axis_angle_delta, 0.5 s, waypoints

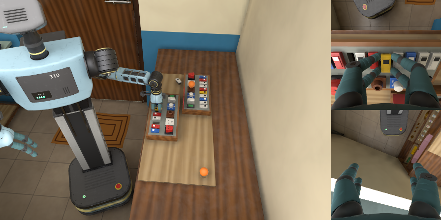R 379 -130 427, 0 0 -100, 0 100 0, 112, tips 19 -66 131, 19 66 131, -19 66 131, -19 -66 131. L 35 463 77, 2 2 -100, -92 39 -1, 20, tips 19 18 130, 19 -18 131, -19 -18 131, -19 19 130. Base. Camera 926 226 1132, -62 20 -76, 30 95 0

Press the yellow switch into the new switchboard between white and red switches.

right position: 0.0 0.0 0.0; index: 0.0 0.0 0.0; middle: 0.0 0.0 0.0
left position: 0.0 0.0 0.0; rotation: 0.34 -0.89 -0.31 0.2; gripper: 4.6; thumb: 0.0 1.4 0.2; index: 0.0 -1.3 0.0; middle: 0.0 -0.9 0.0; ring: 0.0 1.1 0.1
base: 0.0 0.0 0.0
